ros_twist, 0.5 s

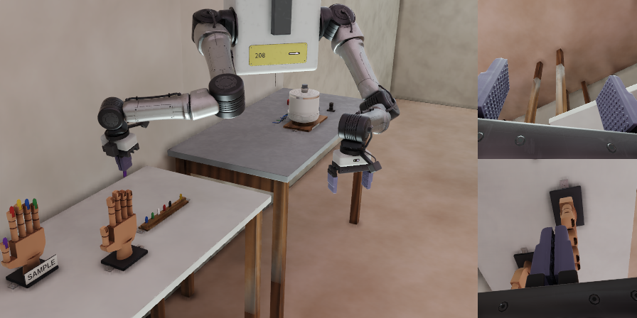R 318 -554 1075, -15 15 -98, 70 71 0, 1. L 576 53 1051, 0 0 -100, 0 -100 0, 94. Camera 1875 -636 1719, -89 25 -38, 27 96 0

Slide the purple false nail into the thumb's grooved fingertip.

right_twist: {linear: {x: 0.147, y: -0.106, z: 0.093}, angular: {x: 0.00, y: 0.00, z: 0.00}}
right_gripper: {position: 0.000}
left_twist: {linear: {x: 0.000, y: 0.000, z: 0.000}, angular: {x: 0.00, y: 0.00, z: 0.00}}
left_gripper: {position: 0.094}
